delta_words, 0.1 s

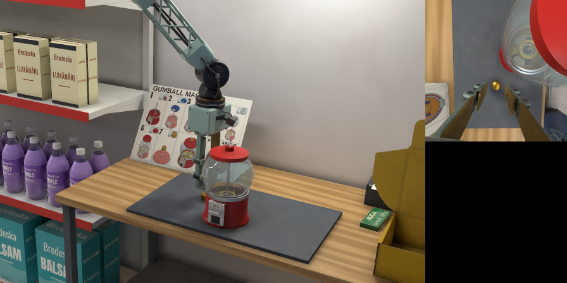R 11 701 1634, -1 100 -1, -57 -1 -82, 54. Camera 789, 1 33 94, 100 -4 0

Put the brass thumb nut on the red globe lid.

R down 3 near 1 tipaway 1
